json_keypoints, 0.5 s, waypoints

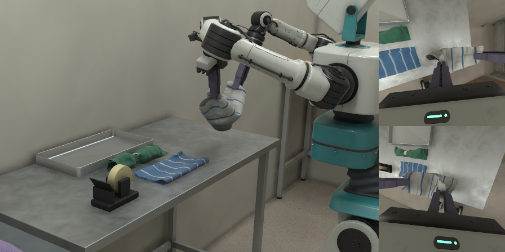R 494 -77 1045, 12 37 -92, 6 -93 -37, 12. L 492 77 1045, 13 -38 -92, -5 -93 37, 3. Base. Camera -417 1601 1446, 53 -80 -28, -83 -56 3
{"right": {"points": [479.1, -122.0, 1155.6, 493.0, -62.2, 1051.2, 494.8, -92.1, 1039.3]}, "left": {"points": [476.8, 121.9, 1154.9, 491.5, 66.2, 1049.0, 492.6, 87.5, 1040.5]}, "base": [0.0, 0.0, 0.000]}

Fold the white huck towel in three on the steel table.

{"right": {"points": [479.5, -122.2, 1155.3, 493.5, -64.2, 1050.2, 495.1, -90.4, 1039.8]}, "left": {"points": [476.9, 121.8, 1154.5, 491.6, 65.8, 1048.7, 492.7, 87.6, 1040.0]}, "base": [1.2, 0.0, 0.013]}
